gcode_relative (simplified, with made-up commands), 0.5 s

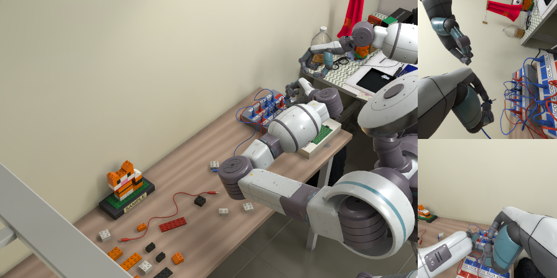R 636 -397 272, -1 57 -82, 100 1 0, 7, tips 25 39 133, 26 77 135, 9 54 93. L 673 -290 200, 71 26 -66, -58 75 -33, 0, tips 26 -44 134, 27 -69 136, 9 -56 78. Camera -244 1157 1560, 50 -54 -68, -74 -67 -1

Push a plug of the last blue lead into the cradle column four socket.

T1 G91 G1 X0.0 Y0.0 Z0.0 A0.0 B0.0 C0.0 S7.0
T2 G91 G1 X-16.8 Y-95.2 Z-57.7 A12.0 B0.0 C1.9 S0.1
T2 M100 (thumb) 0.0 -1.0 0.0
T2 M100 (index) 0.6 1.0 -1.0
